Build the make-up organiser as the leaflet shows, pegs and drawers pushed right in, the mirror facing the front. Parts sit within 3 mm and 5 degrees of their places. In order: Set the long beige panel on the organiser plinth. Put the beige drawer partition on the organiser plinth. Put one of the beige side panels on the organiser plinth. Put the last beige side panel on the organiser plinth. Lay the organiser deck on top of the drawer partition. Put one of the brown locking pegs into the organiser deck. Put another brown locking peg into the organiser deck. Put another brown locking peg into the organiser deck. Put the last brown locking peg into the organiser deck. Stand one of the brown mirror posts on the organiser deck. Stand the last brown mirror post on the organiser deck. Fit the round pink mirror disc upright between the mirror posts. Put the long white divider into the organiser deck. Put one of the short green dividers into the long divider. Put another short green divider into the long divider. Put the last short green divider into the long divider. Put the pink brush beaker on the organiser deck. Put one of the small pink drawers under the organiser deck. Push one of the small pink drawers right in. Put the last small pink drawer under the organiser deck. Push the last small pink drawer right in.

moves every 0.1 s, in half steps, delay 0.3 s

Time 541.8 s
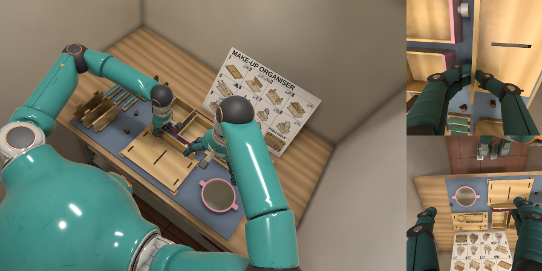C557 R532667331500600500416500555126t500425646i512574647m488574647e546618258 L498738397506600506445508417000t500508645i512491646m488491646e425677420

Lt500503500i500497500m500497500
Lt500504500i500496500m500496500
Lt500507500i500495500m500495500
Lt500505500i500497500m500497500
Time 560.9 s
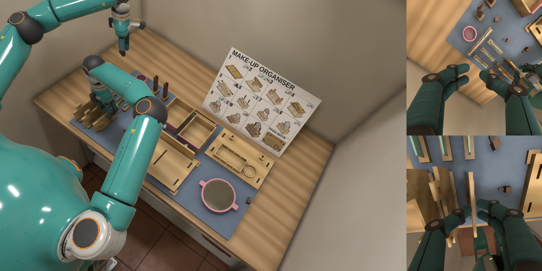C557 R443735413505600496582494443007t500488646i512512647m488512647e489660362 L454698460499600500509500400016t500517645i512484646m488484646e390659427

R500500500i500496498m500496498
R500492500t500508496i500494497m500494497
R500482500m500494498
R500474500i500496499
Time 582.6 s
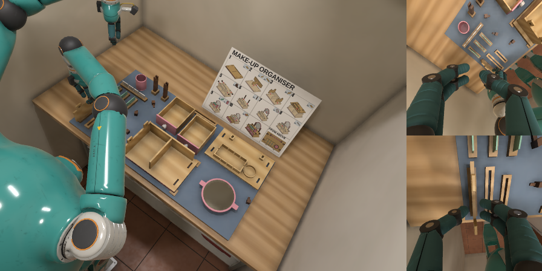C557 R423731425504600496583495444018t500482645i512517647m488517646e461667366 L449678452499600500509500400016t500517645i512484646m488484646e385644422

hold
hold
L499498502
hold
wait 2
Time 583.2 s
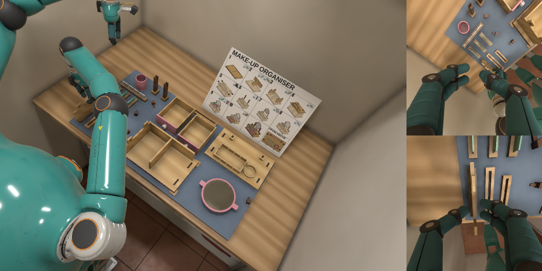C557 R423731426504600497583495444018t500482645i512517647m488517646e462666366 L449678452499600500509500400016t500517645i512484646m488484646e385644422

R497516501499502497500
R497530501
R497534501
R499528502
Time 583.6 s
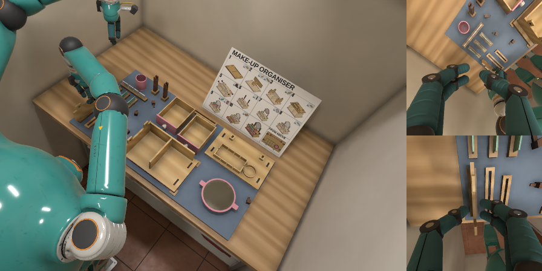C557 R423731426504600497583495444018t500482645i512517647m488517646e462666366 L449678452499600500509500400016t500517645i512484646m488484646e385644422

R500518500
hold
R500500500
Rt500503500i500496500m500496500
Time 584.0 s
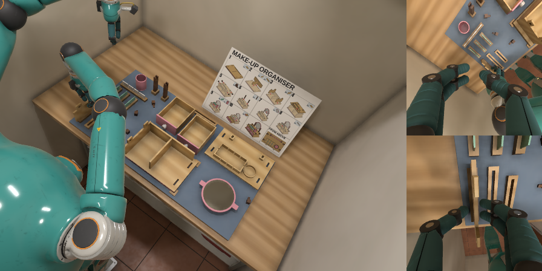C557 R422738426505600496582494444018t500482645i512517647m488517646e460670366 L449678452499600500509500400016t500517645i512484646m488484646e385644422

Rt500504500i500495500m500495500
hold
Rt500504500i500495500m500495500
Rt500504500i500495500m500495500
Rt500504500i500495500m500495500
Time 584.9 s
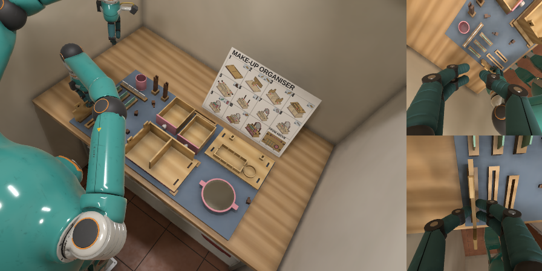C557 R422738426505600496582494444004t500488645i512510647m488509647e461671366 L449678452499600500509500400016t500517645i512484646m488484646e385644422

R500500500t500530481i500478487m500477487
R500490500t500528483m500479488
R500480500
R500472500
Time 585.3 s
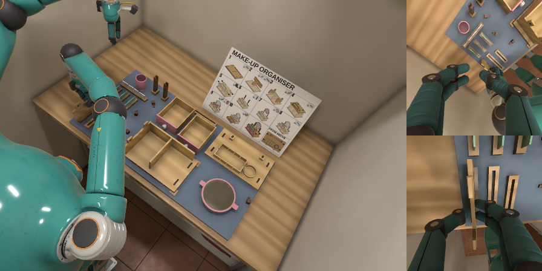C557 R422738426505600496582494444001t500489645i512507646m488507646e461671366 L449678452499600500509500400016t500517645i512484646m488484646e385644422

R500474500
R500482500
hold
hold
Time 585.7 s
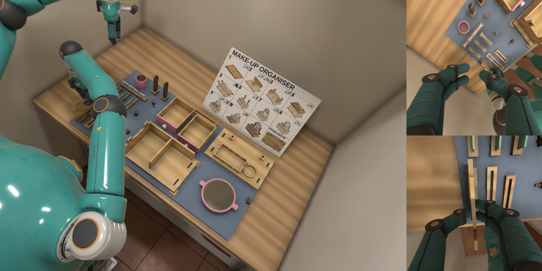C557 R423734426505600496582494444000t500490644i512507646m488507646e461669366 L449678452499600500509500400016t500517645i512484646m488484646e385644422

hold
R519492487
R544484472
R570472460
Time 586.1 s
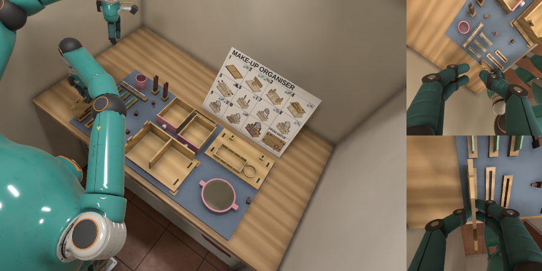C557 R423732426505600496582494444000t500490644i512507646m488507646e461668366 L449678452499600500509500400016t500517645i512484646m488484646e385644422

R581468450
R586464445
R588464444
R589464443
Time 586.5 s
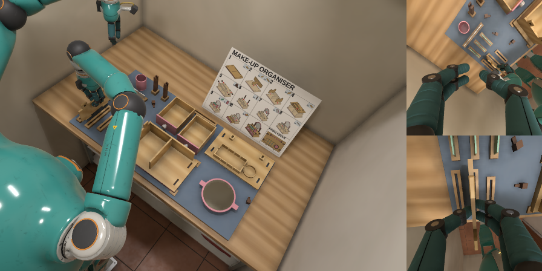C557 R433728419505600497582494444000t500490644i512507646m488507646e474662365 L449678452499600500509500400016t500517645i512484646m488484646e385644422

R589464443e591462448
R590464445e584466438
R590462445e578472437
R588464444499500502500e578476428
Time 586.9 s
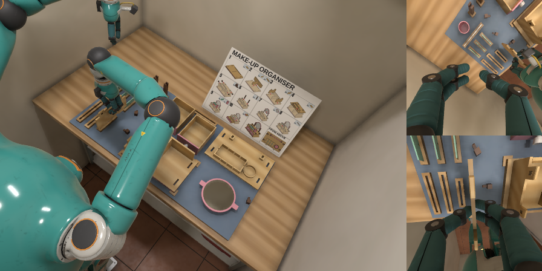C557 R452720407504600497582495444000t500490644i512507646m488507646e497653356 L449678452499600500509500400016t500517645i512484646m488484646e385644422

R588462444
R588466444
R588462444
R588464444
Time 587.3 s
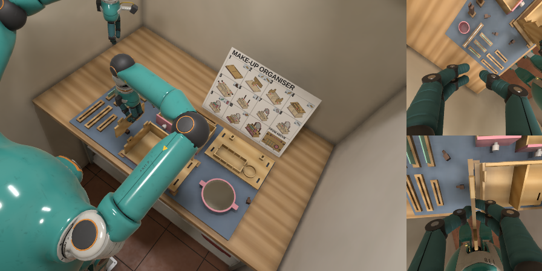C557 R471713394503600498583496444000t500490644i512507646m488507646e515646342 L449678452499600500509500400016t500517645i512484646m488484646e385644422

R588464444
R588464444e538490414
R588464444
R586464445500500500500
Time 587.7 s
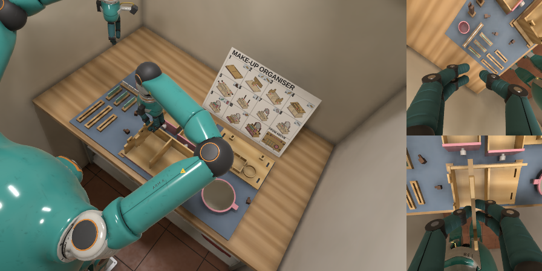C557 R490705382504600498583496444000t500490644i512507646m488507646e529644324 L449678452499600500509500400016t500517645i512484646m488484646e385644422

R586466443
R588476444
R584494449
R559536464e515518445
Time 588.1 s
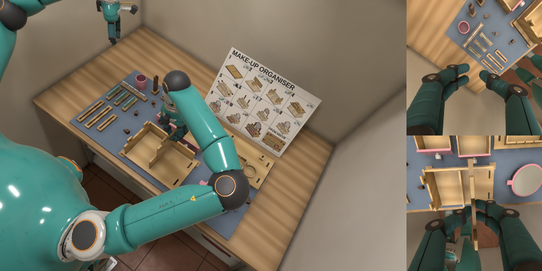C557 R509697370503600498583496444000t500490644i512507646m488507646e537643306 L448678452499600500509500400016t500517645i512484646m488484646e385644422

R530574479
R511594492
R501598498
R498596499
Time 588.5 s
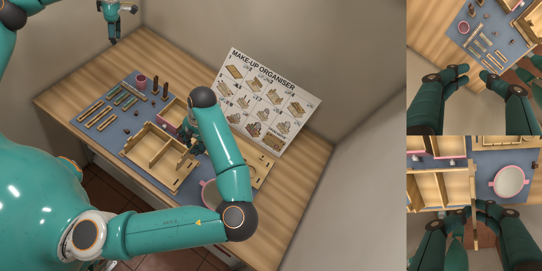C557 R524700360503600498583496444000t500490644i512507646m488507646e541647291 L449678452499600500509500400016t500517645i512484646m488484646e385644422

R498592499
R497578501502500501500e507522508
R497558501e504512506
R500530500
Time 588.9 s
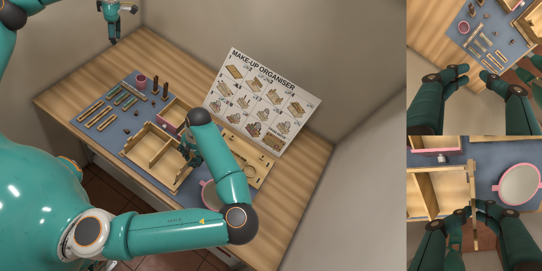C557 R525721360504600497582496444000t500490644i512507646m488507646e544654290 L449678452499600500509500400016t500517645i512484646m488484646e385644422

hold
hold
hold
R494506504501500498500
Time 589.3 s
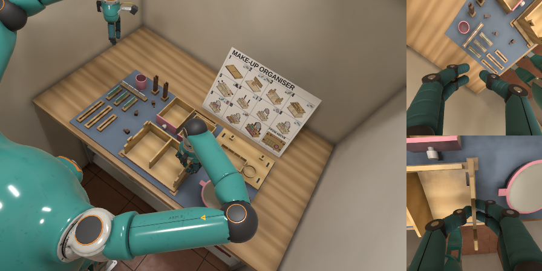C557 R525732360503600498582496444000t500490644i512507646m488507646e545657292 L449678452499600500509500400016t500517645i512484646m488484646e385644422

R488512506t500526484i500478487
R488514506
R494512504
R497510501
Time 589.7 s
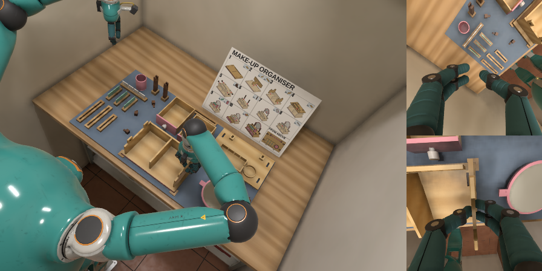C557 R524733360504600498582496444000t500490644i512507646m488507646e545657292 L449678452499600500509500400016t500517645i512484646m488484646e385644422

R500508500
R500506500
hold
hold
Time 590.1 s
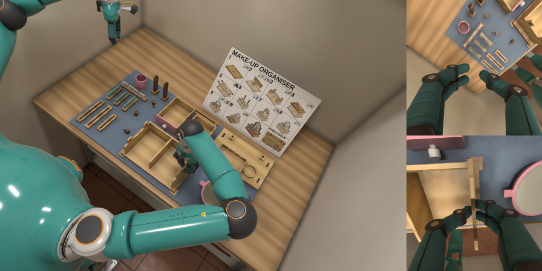C557 R523735361504600498582496444000t500490644i512507646m488507646e545658294 L449678452499600500509500400016t500517645i512484646m488484646e385644422

hold
R500506500
R500510500t500520489i500483491m500484492
R500508500t500507497i500494498m500494498
Rt500499500i500501500m500501500
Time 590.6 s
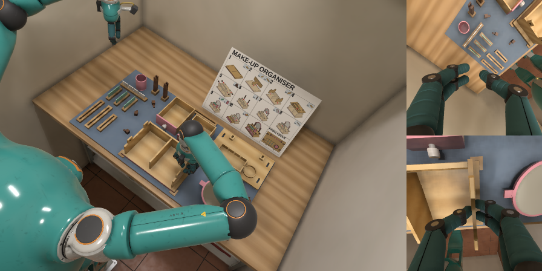C557 R523736361504600498582496443000t500490644i512507646m488507646e545659294 L449678452499600500509500400016t500517645i512484646m488484646e385644422

Rt500498500i500502500m500502500
R500502500t500497500i500503500m500503500
Rt500497500i500503500m500504500
Rt500497500i500503500
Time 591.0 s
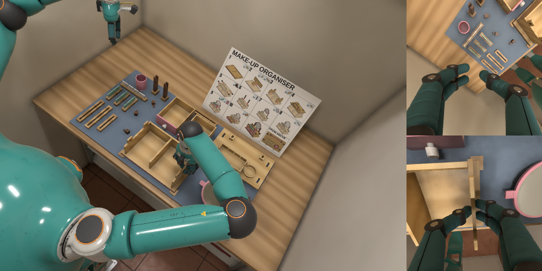C557 R523737361504600498582496443002t500488644i512508646m488508646e545659295 L448678452499600500509500400016t500517645i512484646m488484646e385644422

Ri500505500m500504500
Rm500504500
Rt500499501i500504500
R500496500t500499501
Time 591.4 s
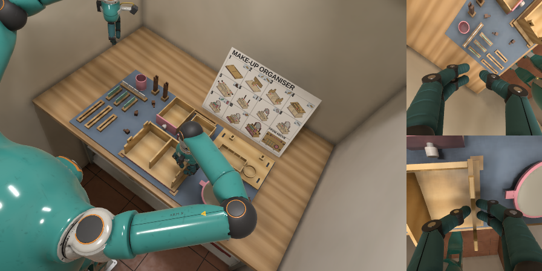C557 R523737361504600498582496443009t500485644i512511646m488512646e545659295 L449678452499600500509500400016t500517645i512484646m488484646e385644422

R500472500t500499501
R502446501499502497500
R514422504500512500500 L498500499
R531416510500524500500t500495500i500505500m500505500
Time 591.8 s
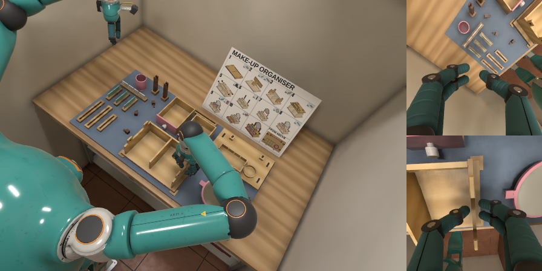C557 R523736361504600498582496443014t500484645i512515646m488515646e545659295 L449678452499600500509500400016t500517645i512484646m488484646e385644422

R556452518499546502500t500487500i500513500m500513500e495482497
R577498525501564503500t500479500i500521500m500521500
R586524529501572503500t500474500i500526500m500526500
R586534529502574501500t500477500i500523500m500523500
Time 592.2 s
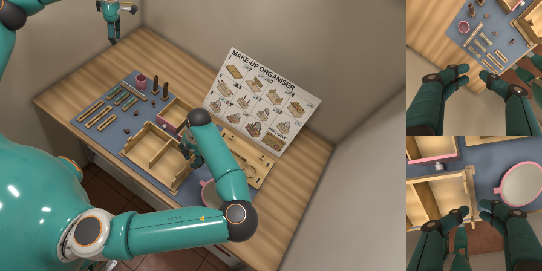C557 R527720362504600498574496433019t500481645i512518646m488517646e544655292 L448678452499600500509500400016t500517645i512484646m488484646e385644422

R586534529502574501500m500516500
R586532529503574499500
R586534529503574499500
R586534529503574499500e496518540
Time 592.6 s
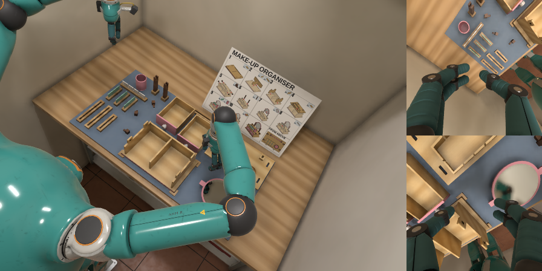C557 R545725368500600498529498404072t500454646i512544647m488544647e544657295 L448678452499600500509500400016t500517645i512484646m488484646e385644422

R584534529503572499500
R578530528504568497500
R558534518502550496500
R534534512501530498500
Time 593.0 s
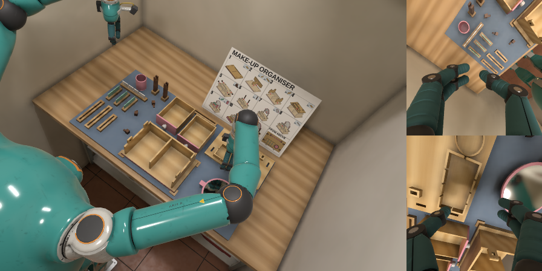C557 R564733375498600499474499403081t500450646i512548647m488549647e544662304 L448678452499600500509500400016t500517645i512484646m488484646e385644422

R514522504501512498500
R504506502
R500500500501500498500
hold
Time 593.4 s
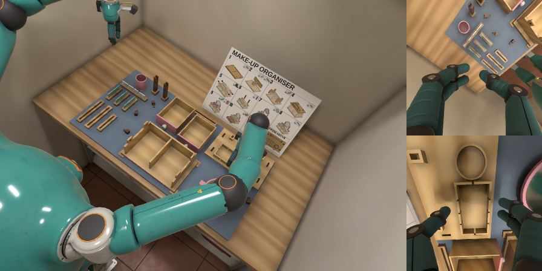C557 R575740378498600500444499417081t500450646i512548647m488549647e543668312 L448678452499600500509500400016t500517645i512484646m488484646e385644422

hold
R501512498
R501526498503500499500
R501532498
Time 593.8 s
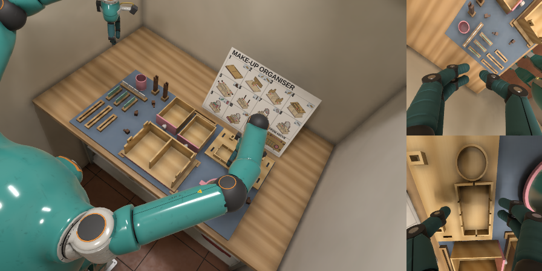C557 R575740378499600501444500417081t500450646i512548647m488549647e543668312 L448678452499600500509500400016t500517645i512484646m488484646e385644422

R500528500
R500516500
R500506500
hold
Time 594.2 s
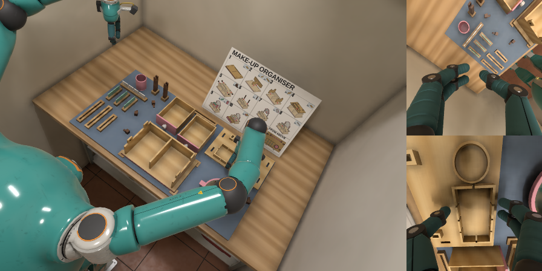C557 R575745378500600502444501417081t500450646i512549647m488549647e544670311 L448678452499600500509500400016t500517645i512484646m488484646e385644422

Rt500506500i500496500m500496500
Ri500495500m500495500
Ri500495500m500495500
Ri500495500m500495500
Ri500495500m500495500
Rt500501500i500495500m500495500
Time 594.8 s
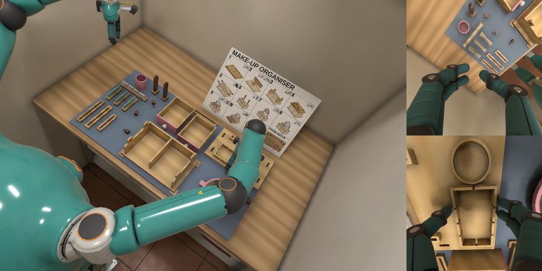C557 R575746378500600502444502417075t500454646i512546646m488546646e544671312 L448678452499600500509500400016t500517645i512484646m488484646e385644422

Rt500504500i500495500m500495500
Rt500505500i500501500m500500501
Ri500501500m500501500
Rt500505500i500495500m500495500
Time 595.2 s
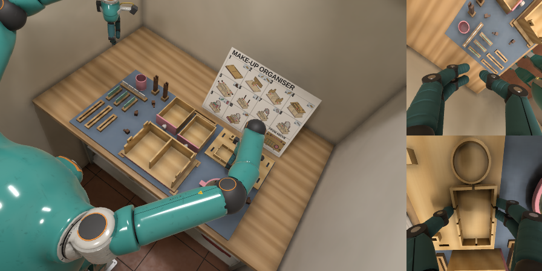C557 R575746378500600502444501417068t500456646i512541647m488541647e544671312 L448678452499600500509500400016t500517645i512484646m488484646e385644422

Rt500518497i500484498m500484498
Rt500530492i500474495m500474495
R500498500t500533490i500473494m500473494
R500484500t500534490i500472494m500472494
R500466500m500472493
R500444500
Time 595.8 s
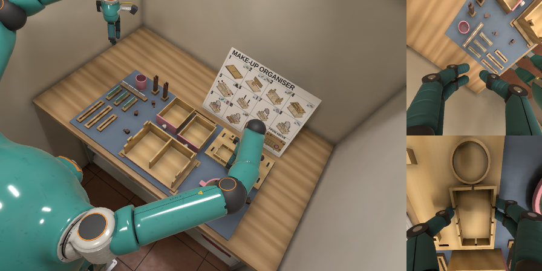C557 R575746378500600502444502417062t500460645i512539646m488539647e544671312 L448678452499600500509500400016t500517645i512484646m488484646e385644422

R500432500
R502424501
R501428498
R500440500
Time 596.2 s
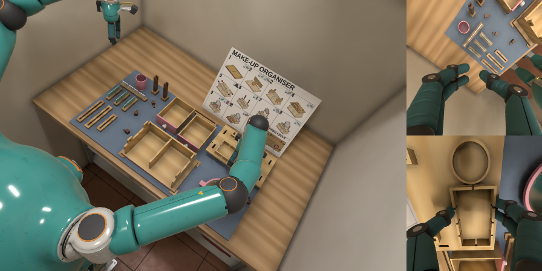C557 R575738378500600502444501417061t500460645i512539646m488539647e544668311 L448678452499600500509500400016t500517645i512484646m488484646e385644422

R500456500 L500500500
R500476500
hold
R500498500
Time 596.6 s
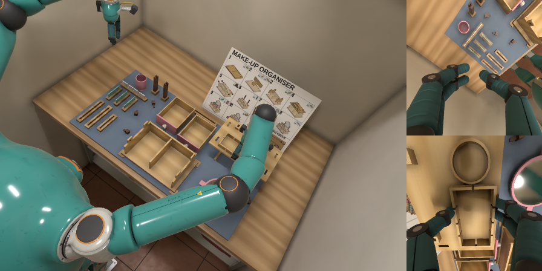C557 R575724378500600502444501417061t500460645i512539646m488539647e543662310 L448678452499600500509500400016t500517645i512484646m488484646e385644422

hold
R497496501
R486484498
R469472496
R439476493e498470471 Le502500501
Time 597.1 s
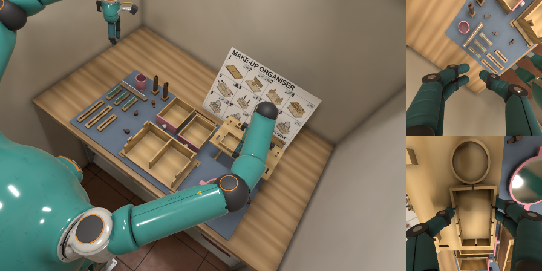C557 R575722378500600502444501417061t500460645i512539646m488539647e542661310 L448678452499600500509500400016t500517645i512484646m488484646e385644422

R413490492
R400498491
R399498490500500500500
R396498491
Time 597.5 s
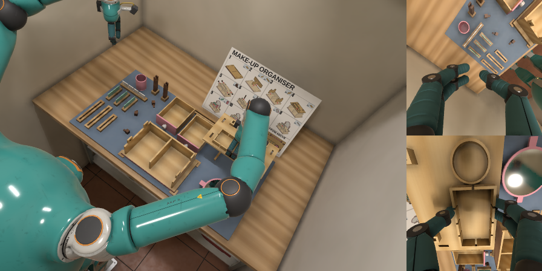C557 R565719377500600502444501417061t500460645i512539646m488539647e542657306 L449678452499600500509500400016t500517645i512484646m488484646e385644422

R397498489
R398496492
R398496492e490478506
R398496492
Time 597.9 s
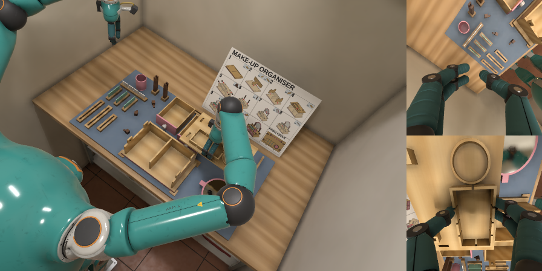C557 R543719375500600502444502417061t500460645i512539646m488539647e542654300 L448678452499600500509500400016t500517645i512484646m488484646e385644422

R397498489
R397498489
R398496492498500499500
R400496492
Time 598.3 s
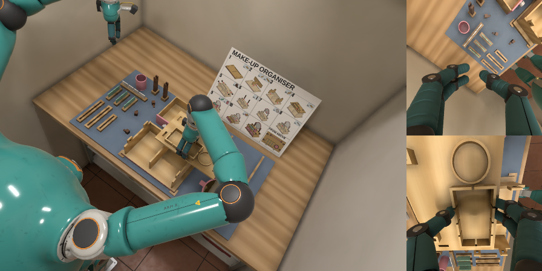C557 R521718373500600502444502417061t500460645i512539646m488539647e541649301 L448678452499600500509500400016t500517645i512484646m488484646e385644422

R409500492
R436510494e484488530
R467522495e493500519
R487516498e498502508
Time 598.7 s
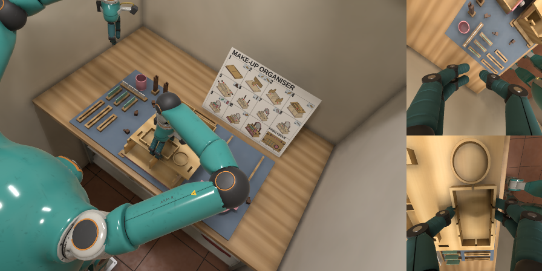C557 R499718371501600501444501417061t500460645i512539646m488539647e538646308 L448678452499600500509500400016t500517645i512484646m488484646e385644422

hold
R500498500
hold
R500500500
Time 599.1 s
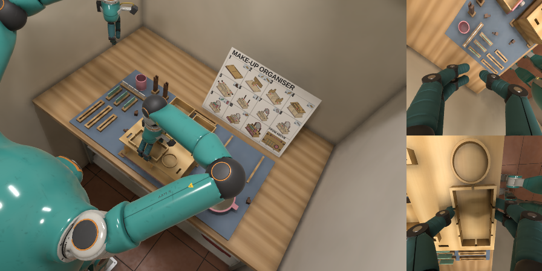C557 R492721370501600500444501417061t500460645i512539646m488539647e536646312 L449678452499600500509500400016t500517645i512484646m488484646e385644422

R501506498
R501512498
R501512498502500501500
R500508500
R500506500
